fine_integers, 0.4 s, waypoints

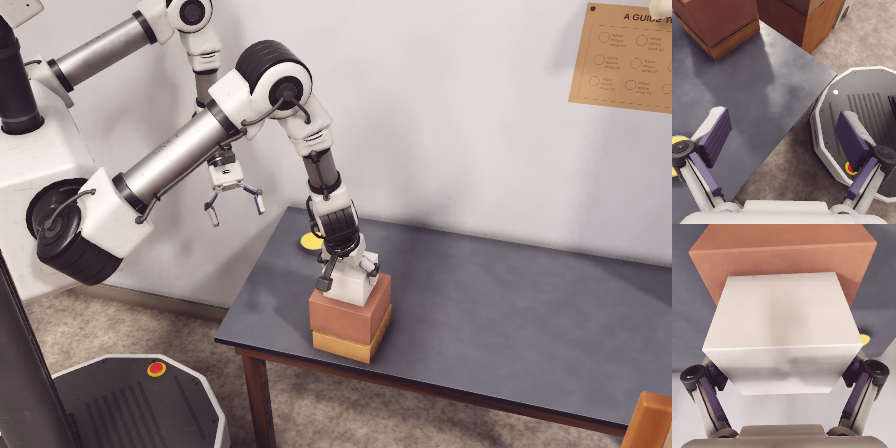R 555 -211 175, 26 21 -94, -63 78 0, 87. L 429 82 168, -8 -80 -60, -99 10 0, 96. Camera 30 -1159 1170, 36 69 -62, 88 -48 -2
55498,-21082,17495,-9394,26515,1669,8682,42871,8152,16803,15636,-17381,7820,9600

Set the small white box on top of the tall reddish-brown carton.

55482,-21070,17398,-9297,26520,1712,9581,42871,8218,16797,15694,-17351,7805,9600
